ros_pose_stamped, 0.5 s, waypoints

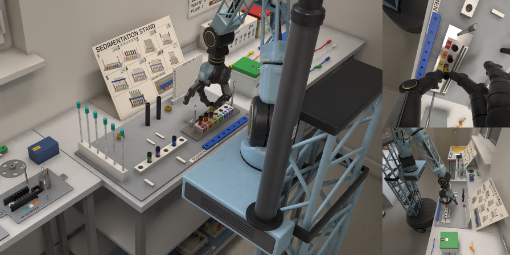R 485 -303 893, -1 0 -100, 95 31 0, 9, tips 0 -18 175, 30 95 177, 0 15 177, -30 95 177. Camera -419 969 1952, 49 -63 -60, -76 -65 6
pose: {position: {x: 0.4853, y: -0.3035, z: 0.8931}, orientation: {x: -0.588, y: -0.809, z: 0.000, w: 0.003}}
gripper: {position: 0.0095}
thumb: {thumb_x: 0.0000, thumb_y: -0.0176, thumb_z: 0.1750}
index: {index_x: 0.0303, index_y: 0.0946, index_z: 0.1765}
middle: {middle_x: 0.0000, middle_y: 0.0151, middle_z: 0.1774}
ring: {ring_x: -0.0303, ring_y: 0.0946, ring_z: 0.1765}

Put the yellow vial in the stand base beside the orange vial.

pose: {position: {x: 0.4877, y: -0.3025, z: 0.8808}, orientation: {x: -0.588, y: -0.809, z: 0.000, w: 0.003}}
gripper: {position: 0.0000}
thumb: {thumb_x: 0.0000, thumb_y: -0.0085, thumb_z: 0.1718}
index: {index_x: 0.0303, index_y: 0.0943, index_z: 0.1767}
middle: {middle_x: 0.0000, middle_y: -0.0006, middle_z: 0.1711}
ring: {ring_x: -0.0303, ring_y: 0.0943, ring_z: 0.1767}
